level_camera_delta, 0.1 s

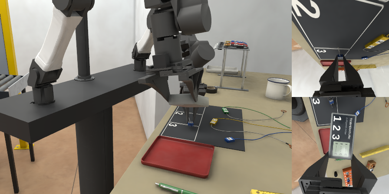R 91 190 577, 17 98 -12, 86 -21 -47, 66. L 149 318 741, -4 77 -64, 100 1 -6, 15. Camera 343, 1 32 95, 100 -2 0

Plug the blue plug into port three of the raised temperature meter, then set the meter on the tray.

R500500500500500500490 L493476496499490501495
